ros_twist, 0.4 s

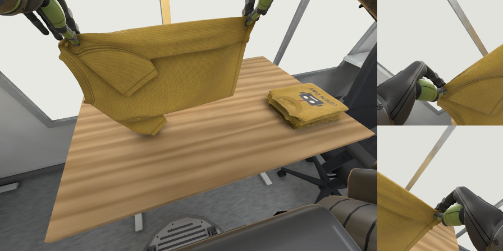R 503 -288 334, 49 1 -87, 87 3 49, 0, tips 16 40 125, 21 53 126, 6 51 125, -13 47 121, -27 49 109. L 485 126 333, 49 3 -87, -87 -2 -49, 0, tips 16 -37 125, 21 -53 126, 7 -52 127, -13 -47 122, -28 -49 109. Base. Head -15 49. Camera 96 -21 437, 63 -17 -76, -25 -97 0

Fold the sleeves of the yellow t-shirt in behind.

right_twist: {linear: {x: 0.114, y: -0.001, z: -0.071}, angular: {x: 0.00, y: 0.00, z: 0.00}}
right_gripper: {position: 0.000}
right_thumb: {thumb_x: 0.000, thumb_y: 0.000, thumb_z: 0.000}
right_index: {index_x: 0.000, index_y: 0.000, index_z: 0.000}
right_middle: {middle_x: 0.000, middle_y: 0.000, middle_z: 0.000}
right_ring: {ring_x: 0.000, ring_y: 0.000, ring_z: 0.000}
right_little: {little_x: 0.000, little_y: 0.000, little_z: 0.000}
left_twist: {linear: {x: 0.114, y: 0.000, z: -0.071}, angular: {x: 0.00, y: 0.00, z: 0.00}}
left_gripper: {position: 0.000}
left_thumb: {thumb_x: 0.000, thumb_y: 0.000, thumb_z: 0.000}
left_index: {index_x: 0.000, index_y: 0.000, index_z: 0.000}
left_middle: {middle_x: 0.000, middle_y: 0.000, middle_z: 0.000}
left_ring: {ring_x: 0.000, ring_y: 0.000, ring_z: 0.000}
left_little: {little_x: 0.000, little_y: 0.000, little_z: 0.000}
cmd_vel: {linear: {x: 0.000, y: 0.000}, angular: {z: 0.000}}
head: {pan: 0.00, tilt: 0.00}
